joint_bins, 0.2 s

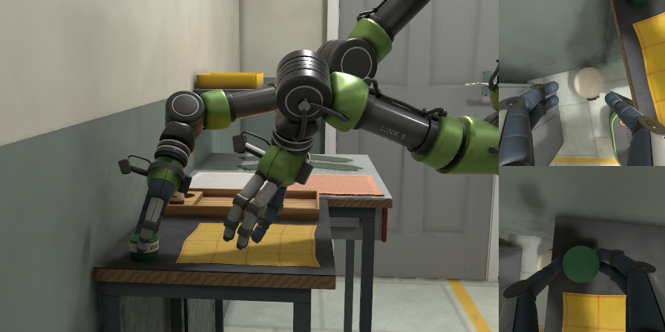R joints -28 40 40 42 -59 81, 668 157 836, 33 9 -94, 26 -97 -1, 48, tips 0 -35 145, 12 30 147, -12 31 147. L joints 21 -9 121 33 -108 58, 454 300 898, 42 16 -89, -20 -94 -26, 68, tips 0 43 145, 12 -42 146, -12 -42 146. Torso joints 658. Base. Camera 316 1102 1154, 16 -97 -19, -99 -17 -1

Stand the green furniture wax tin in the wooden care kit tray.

128 127 134 126 124 132 92 128 128 129 128 126 128 128 129 128 128 128 128 128 128 128 138 128 128 128 128 128 128 128 128 128 128 128 128 128
